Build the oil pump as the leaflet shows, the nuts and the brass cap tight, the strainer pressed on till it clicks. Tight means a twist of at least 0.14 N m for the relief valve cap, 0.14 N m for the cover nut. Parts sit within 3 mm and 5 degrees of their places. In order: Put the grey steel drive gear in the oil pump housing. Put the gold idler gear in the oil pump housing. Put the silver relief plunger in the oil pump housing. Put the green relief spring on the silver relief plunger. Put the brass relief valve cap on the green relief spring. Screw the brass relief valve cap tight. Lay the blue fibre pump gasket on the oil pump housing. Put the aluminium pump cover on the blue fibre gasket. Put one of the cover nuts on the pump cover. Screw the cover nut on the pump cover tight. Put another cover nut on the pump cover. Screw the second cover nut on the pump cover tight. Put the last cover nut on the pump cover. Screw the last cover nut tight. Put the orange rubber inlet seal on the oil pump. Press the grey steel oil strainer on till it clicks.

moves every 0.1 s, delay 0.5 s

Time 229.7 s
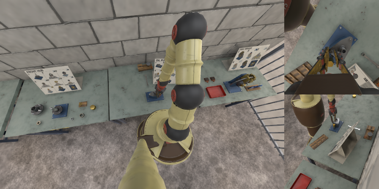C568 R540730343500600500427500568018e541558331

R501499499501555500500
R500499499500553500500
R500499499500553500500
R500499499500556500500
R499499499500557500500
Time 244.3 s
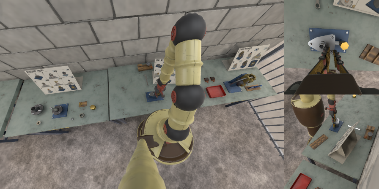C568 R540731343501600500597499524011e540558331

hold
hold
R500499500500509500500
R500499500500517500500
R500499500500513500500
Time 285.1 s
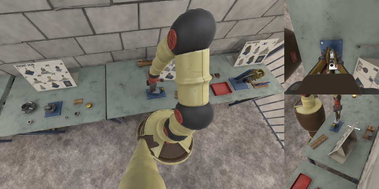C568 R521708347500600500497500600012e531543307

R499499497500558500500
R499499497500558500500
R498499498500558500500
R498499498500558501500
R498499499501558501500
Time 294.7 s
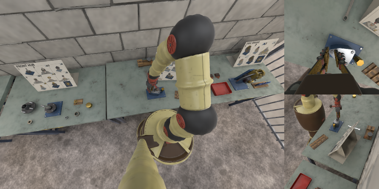C568 R520710347501600500579499562020e531545305

R501499499500442500486
R501499500500442500500
R502498500500446500500
R502498501500466500500
hold
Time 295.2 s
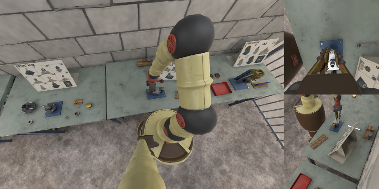C568 R520710347500600500481500598020e531545305

R501499500
hold
hold
hold
R501499500501523500500
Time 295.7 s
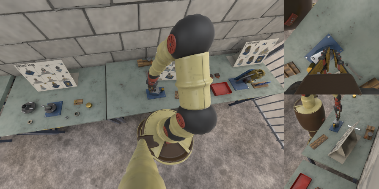C568 R520710347501600500414501551013e531545305

R502499499501547500500
R502499499500557500500
R502498498500557500500
R502498498500557500500
R502498498501557500500
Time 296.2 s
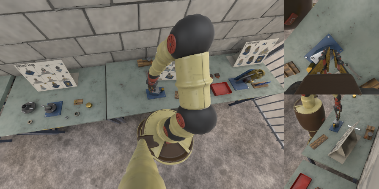C568 R520710347501600500416501555012e531545306

R501498497500557500500
R501498497500557500500
R500498497500557500500
R500498497500557500500
R500498497500557501500
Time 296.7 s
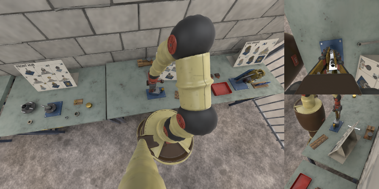C568 R521710347500600500506500600012e531545305

R499498497500557501500
R499498497500556500500
R498498497500556500500
R498498498500557501500
R498498498500556501500
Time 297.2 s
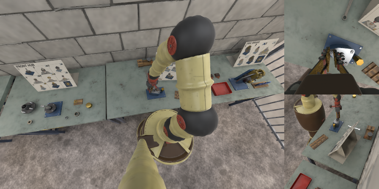C568 R521710346501600500591499542012e531545304

R498498498500550501500
R497498499501544501500
R497498499501541501500
R497498499500540501500
R498498500500540501500
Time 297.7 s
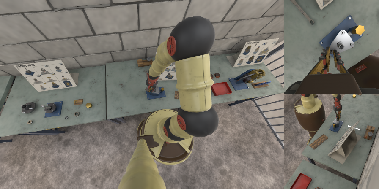C568 R520710346501600500581499441012e530546304

R498498500501541501500
R498498500501541500500
R498498500500538500500
R499498500500529501500
R499498499501520501500
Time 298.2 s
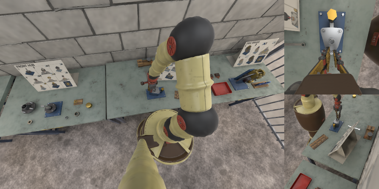C568 R520710346501600500513500401012e530546304

R501498499500497500500
hold
hold
hold
hold
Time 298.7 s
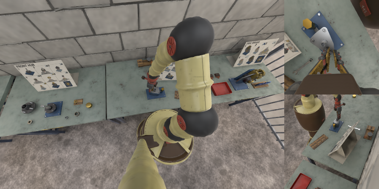C568 R520710347501600500451500413013e531546304

R501498499500510500500
R501498499500521500500
R501498499500525500500
R501499499501524500500
R501499498501516500500
R501499498500506500500
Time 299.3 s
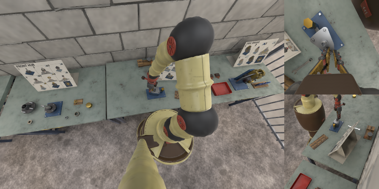C568 R520710347501600500455500411012e531546304

hold
hold
R501498500500509500500
R501498500500517500500
R501498500501513500500
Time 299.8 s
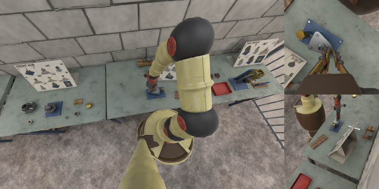C568 R520710347501600500426501433012e531546304

R501498500501505500500
hold
hold
R501498500500500500514
R501498500500499500508
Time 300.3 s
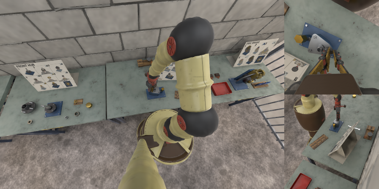C568 R520710347501600499417501445012e531546304

hold
R501498500501496500500
R501499498500477501500
R501499498499456501500
R501499498499446500500
R501499499500444500500
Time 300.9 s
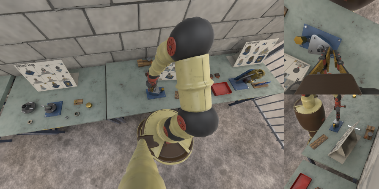C568 R520710347501600499416501446012e531546304

R501499499500444501500
R501498499499444501500
R501498499499445500500
R501498499499445500487
R501498498499444501500
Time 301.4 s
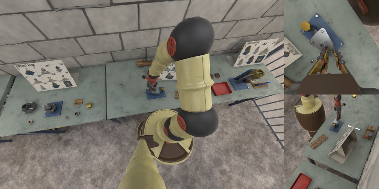C568 R520710347501600499456500410020e531546304

R501498497499448501500
R501499498500468500500
R501499499500488500500
hold
hold
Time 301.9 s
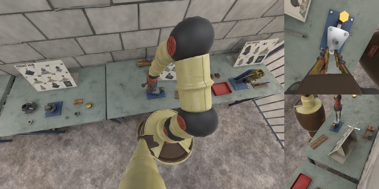C568 R520710347501600500556499417020e531546304

hold
hold
R499498500501510500500
R499498500501518500500
R499498499501514501500
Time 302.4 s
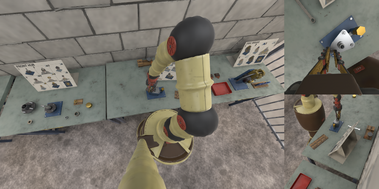C568 R520710346501600499589499455014e531546304

R499498499
hold
hold
R499498499500510500500
R498498499500518500500
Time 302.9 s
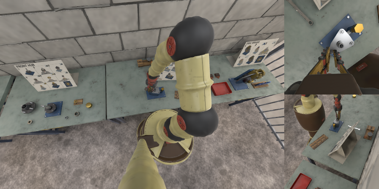C568 R520710346502600500583498444013e530546304

R498498499500514501500
hold
hold
R499498499500510500500
R498498499500518500500
